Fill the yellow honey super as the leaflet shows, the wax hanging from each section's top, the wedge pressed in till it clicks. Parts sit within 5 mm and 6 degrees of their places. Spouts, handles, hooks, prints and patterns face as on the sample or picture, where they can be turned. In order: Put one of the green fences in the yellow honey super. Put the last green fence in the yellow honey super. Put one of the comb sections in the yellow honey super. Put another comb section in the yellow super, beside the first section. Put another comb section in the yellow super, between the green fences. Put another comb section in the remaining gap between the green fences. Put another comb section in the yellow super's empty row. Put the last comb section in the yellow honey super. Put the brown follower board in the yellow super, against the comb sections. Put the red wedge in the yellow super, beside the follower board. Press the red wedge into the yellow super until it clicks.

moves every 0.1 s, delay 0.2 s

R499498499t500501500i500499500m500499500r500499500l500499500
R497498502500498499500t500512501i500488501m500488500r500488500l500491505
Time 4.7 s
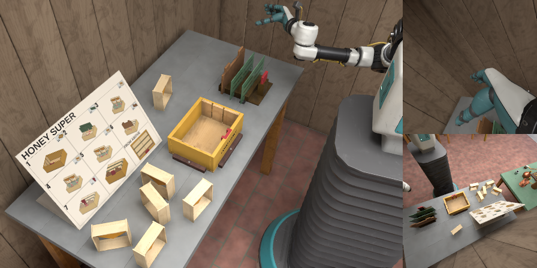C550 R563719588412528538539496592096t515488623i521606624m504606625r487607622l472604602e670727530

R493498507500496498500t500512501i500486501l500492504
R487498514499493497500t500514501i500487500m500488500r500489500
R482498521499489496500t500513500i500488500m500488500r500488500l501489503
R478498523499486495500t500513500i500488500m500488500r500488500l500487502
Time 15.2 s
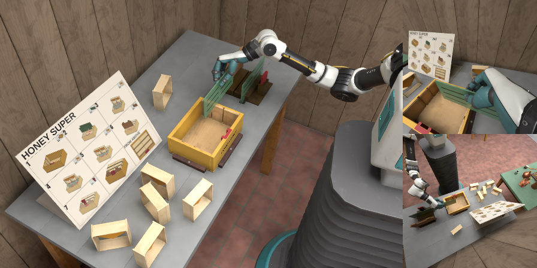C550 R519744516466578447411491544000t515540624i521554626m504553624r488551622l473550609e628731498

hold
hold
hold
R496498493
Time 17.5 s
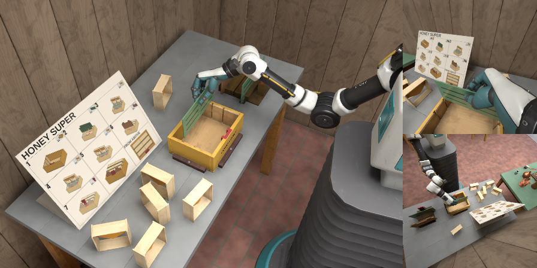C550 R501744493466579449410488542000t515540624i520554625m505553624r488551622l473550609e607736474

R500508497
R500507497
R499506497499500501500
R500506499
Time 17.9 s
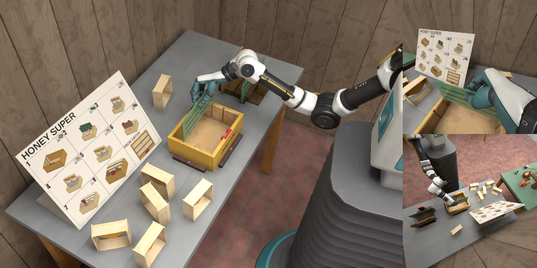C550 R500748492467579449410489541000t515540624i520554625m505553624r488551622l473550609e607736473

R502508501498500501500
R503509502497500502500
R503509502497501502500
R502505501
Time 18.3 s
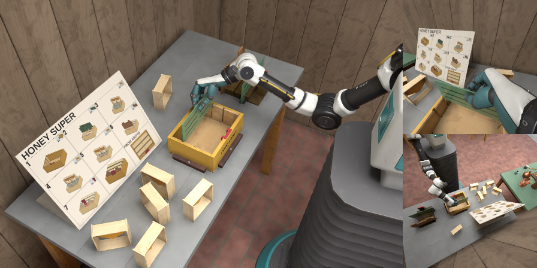C550 R500751493466578447410489542000t515540624i520554625m505553624r488551622l473550609e608737473

R501500500499500501500
hold
R500498499500500500500
hold
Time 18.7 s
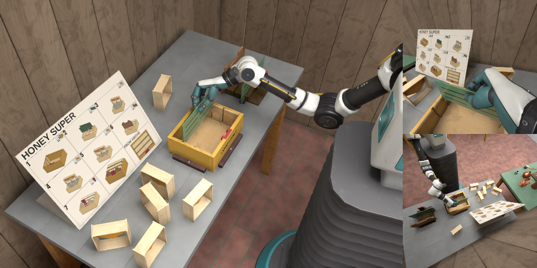C550 R500753493464575445410488542000t515540624i520554625m505553624r488551622l473550609e610737474

hold
hold
R501505498
R501513499
R501522499
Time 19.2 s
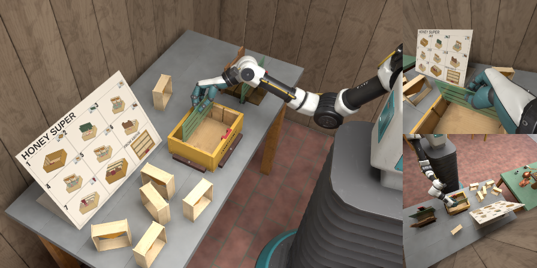C550 R500754493464576445410488542000t515540624i520554625m505553624r488551622l473550609e610737475

R500525499
R500525499
R500521499
R501514499
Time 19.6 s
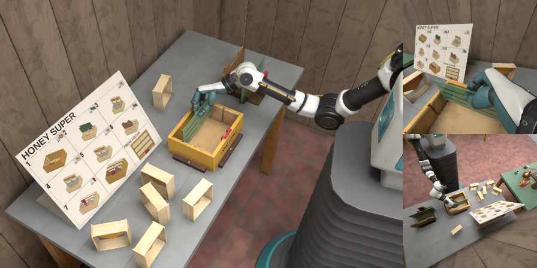C550 R500761493464576445410488542000t515540624i520554625m505553624r488551622l473550609e611738474

R501510498t500513495i500490496r500499500
R501505499t500504499i500497499m500499500
Rt500499500i500501500m500501500r500501500l500501500
Rt500497500i499503500m500503500r500504500l500504500
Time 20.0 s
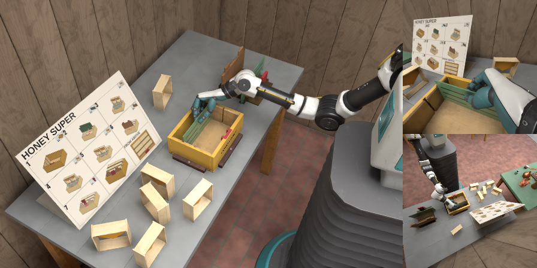C550 R500769493464576445410488542000t515540624i521554625m505553624r488551622l473550609e611738473

Rt500496500i499505500m500505500r500506501l499505500
Ri500504500r500504500l500504500
Ri500503500m500503500r500506500l500506500
Rt500499500i501502500m500502500l500507500
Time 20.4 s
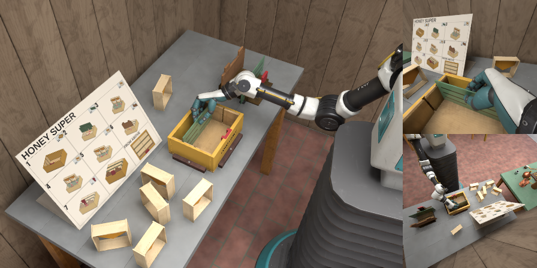C550 R500770493464576445410488542005t515537624i520557626m505556624r488555622l473553609e611738473

Rt500499500l499507500
hold
Rm499501501
hold
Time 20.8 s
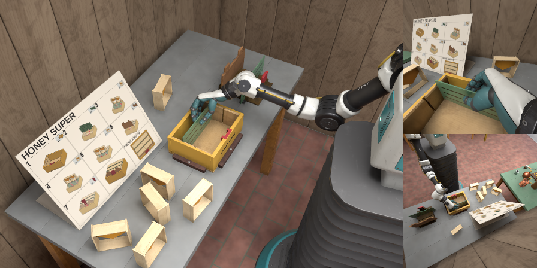C550 R500770493464576445410488542011t515535624i521560626m505559625r488560622l473561609e611738473

Rt500499500
hold
R500494498
R500486498
R501475500
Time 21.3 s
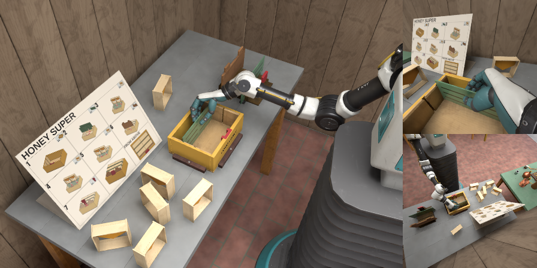C550 R500770493464576445410488542012t515533624i521561626m504560626r488561622l472563609e611738473

R503466502
R511466511
R522474524500500499500
R532486536t500497500i500503500m500503500r500503500l500503501
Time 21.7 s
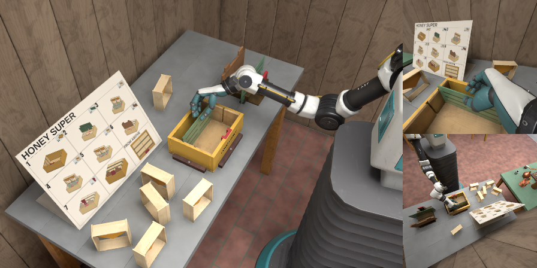C550 R501762494464576445410488543013t515533624i521561626m504560626r488561622l472563609e611738474

R537493542499500499500
R538497543499501499500
R537498543
R536498541
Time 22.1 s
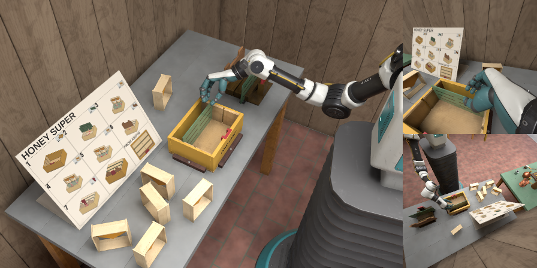C550 R511755507465576445410489543017t515531624i521563626m504563626r488563622l472565609e621736487

R537498542500500499500
R537498542500501499500
R538498543499501499500
R538499543499501499500
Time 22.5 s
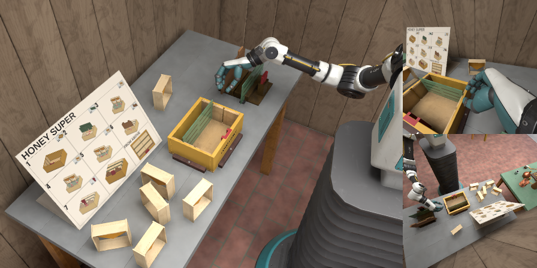C550 R526755524465576445411491544018t515530624i521564626m504563626r488564622l472566610e636728503

R537499543
R536498542500501499500
R536498541500501498500
R534498539
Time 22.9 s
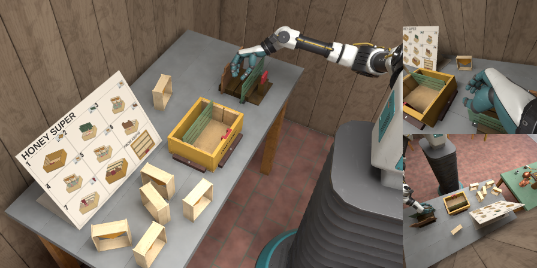C550 R541755542465576445411492545018t515530624i521564626m504563626r488564622l472566610e647716515

R530499533
R522501524
R513505514499500499500
R506506506
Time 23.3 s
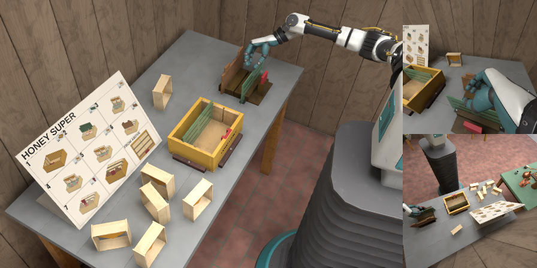C550 R554755558466576445411493546018t515530624i521564626m504563626r488564622l472566610e651706521

hold
hold
hold
hold
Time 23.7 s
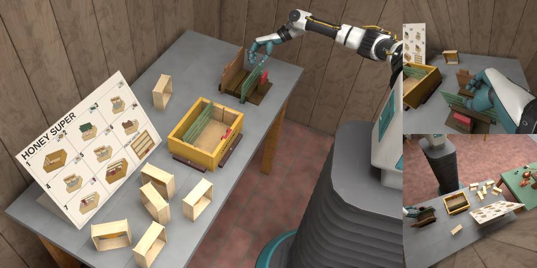C550 R558757562467576444411495546018t515530624i521564626m504563626r488564622l472566610e650706521

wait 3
R500506499501500500500
R500514499501501500500
R500520499
R501522499
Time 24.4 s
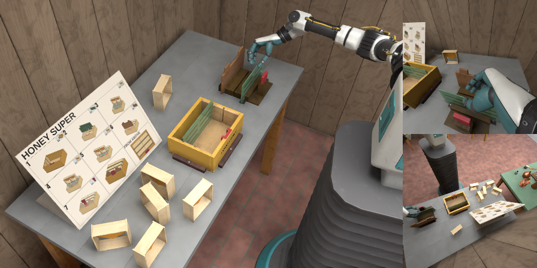C550 R558759562467576445411494546018t515530624i521564626m504563626r488564622l472566610e649706521

R501520498
R500516498
R500508499
hold
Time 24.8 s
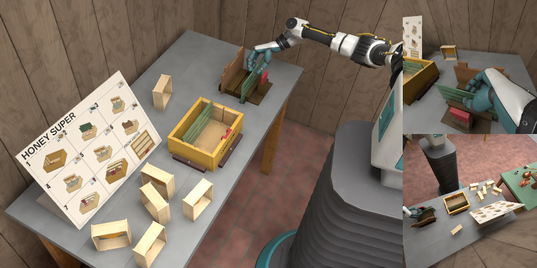C550 R558768562466576445412494547018t515530624i521564626m504563626r488564622l472566610e645711519

hold
R501498498t500505500i500494500m500494500r500494500l500494500
hold
Rt500505500i500494500m500494500r500494499l501493499
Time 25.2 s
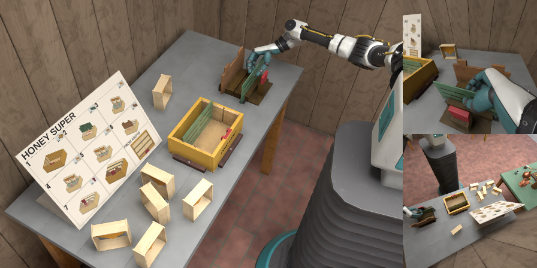C550 R557770562466576445412494547018t515530624i521563626m504563626r488563622l472566610e643712518

Rt500504500i500494499m500494499r500494499l501493499
Rt500504500i500494500m500494500r500494500l500494500
Rt500504500i500494500m500495500l500496500
Rt499500500i500498500m501500500r500495500l500496500
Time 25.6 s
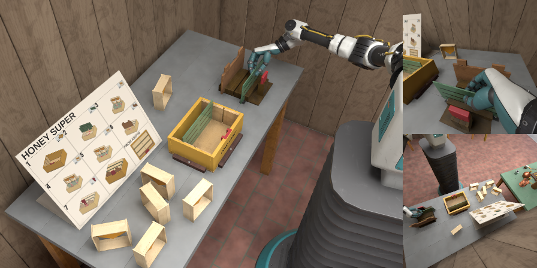C550 R557770562466577445412494547002t515537624i521554626m504554625r487554622l472555609e643712518

Rt500508497i500497498m501499498l500496500
Rt501516494i499494497m501497498r500497499
Rt502520492i499491496m500495498r501496498
Ri499491496
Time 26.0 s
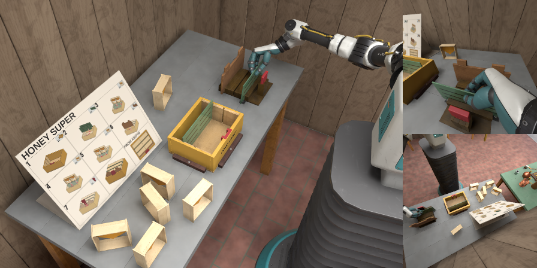C550 R557770562466577445412494547000t515538624i521553625m504553625r487551622l472551609e643712518

Ri499490496m500495498l501498499
Rt502519493
hold
hold
R502498498
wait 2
